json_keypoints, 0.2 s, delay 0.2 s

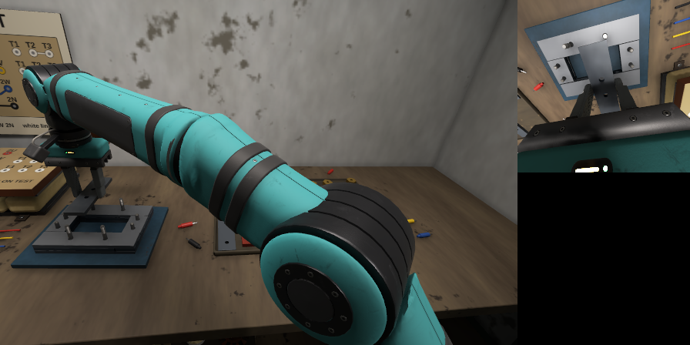R 516 815 111, 1 0 -100, -18 98 -1, 40. Camera 53 405 465, 87 6 -48, 11 -99 7
{"arm": {"points": [514.4, 815.0, 230.9, 521.0, 785.2, 111.0, 510.0, 843.9, 110.7]}}

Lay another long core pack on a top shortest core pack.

{"arm": {"points": [480.3, 872.9, 199.8, 483.2, 863.1, 79.8, 479.7, 883.3, 79.8]}}
